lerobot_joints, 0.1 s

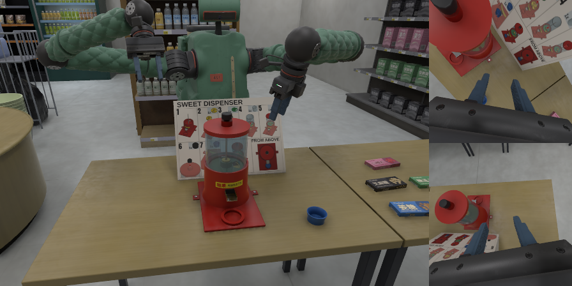R joints 131 77 -106 124 -94 81 46, 665 -430 392, 57 1 -82, 2 -100 0, 50. L joints 103 16 -92 75 -63 98 -88, 827 -79 291, -27 -9 -96, -51 86 6, 44. Torso joints 543. Camera 1517 -506 556, -86 28 -42, 31 95 -1
{"right_j1.pos": 131.2, "right_j2.pos": 77.4, "right_j3.pos": -105.6, "right_j4.pos": 124.3, "right_j5.pos": -94.3, "right_j6.pos": 80.9, "right_j7.pos": 45.9, "right_grip.pos": 46, "left_j1.pos": 102.8, "left_j2.pos": 15.8, "left_j3.pos": -91.7, "left_j4.pos": 75.0, "left_j5.pos": -62.7, "left_j6.pos": 97.6, "left_j7.pos": -87.5, "left_grip.pos": 40, "t1.pos": 542.6}

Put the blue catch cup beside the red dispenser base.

{"right_j1.pos": 131.3, "right_j2.pos": 77.4, "right_j3.pos": -105.5, "right_j4.pos": 124.2, "right_j5.pos": -94.2, "right_j6.pos": 80.9, "right_j7.pos": 45.8, "right_grip.pos": 46, "left_j1.pos": 101.4, "left_j2.pos": 16.9, "left_j3.pos": -92.4, "left_j4.pos": 72.9, "left_j5.pos": -60.8, "left_j6.pos": 95.4, "left_j7.pos": -81.9, "left_grip.pos": 40, "t1.pos": 541.5}
